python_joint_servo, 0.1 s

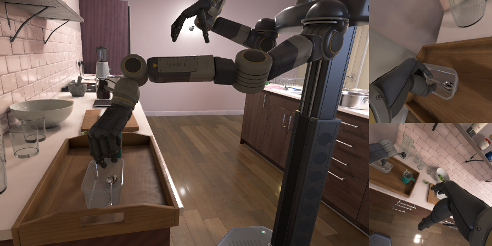R joints 5 112 -70 85 74 -104 76, 468 47 409, 0 0 -100, 100 0 0, 96, tips 15 -12 123, 21 106 124, 4 106 125, -13 107 122, -28 104 102. L joints 21 74 -66 25 32 -70 59, 703 382 93, -11 -2 -99, -61 -79 8, 7, tips 15 -31 124, 16 -62 125, 6 -43 74, -10 -40 66, -21 -39 60. Torso joints 704. Camera 589 939 361, -12 -95 -28, -99 11 5
right.servo_j([0.091, 1.962, -1.230, 1.484, 1.285, -1.823, 1.325])
right.gripper.move(0.096)
right.move_thumb(0.015, -0.012, 0.123)
right.move_index(0.021, 0.106, 0.124)
right.move_middle(0.004, 0.106, 0.125)
right.move_ring(-0.013, 0.107, 0.122)
right.move_little(-0.028, 0.104, 0.102)
left.servo_j([0.371, 1.295, -1.144, 0.440, 0.553, -1.226, 1.023])
left.gripper.move(0.007)
left.move_thumb(0.015, -0.031, 0.124)
left.move_index(0.016, -0.062, 0.125)
left.move_middle(0.006, -0.043, 0.074)
left.move_ring(-0.010, -0.040, 0.066)
left.move_little(-0.021, -0.039, 0.060)
torso.move(0.704)

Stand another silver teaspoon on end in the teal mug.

left.servo_j([0.333, 1.271, -1.150, 0.406, 0.532, -1.200, 1.062])
left.gripper.move(0.006)
left.move_index(0.015, -0.062, 0.125)
